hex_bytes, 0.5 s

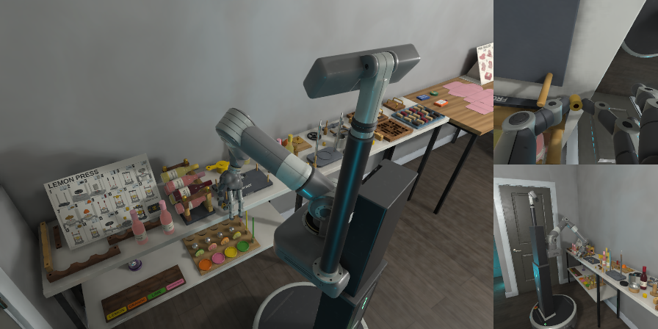R -125 1069 1056, -30 91 -30, 66 -3 -75, 15, tips 0 -21 175, 30 95 176, 0 17 177, -30 98 175. Base. Camera 1906, -1 62 79, 100 1 0

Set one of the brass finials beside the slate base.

8387FE87A800800800FFF8007EB80E80080080080080E80D8007D881B800800800
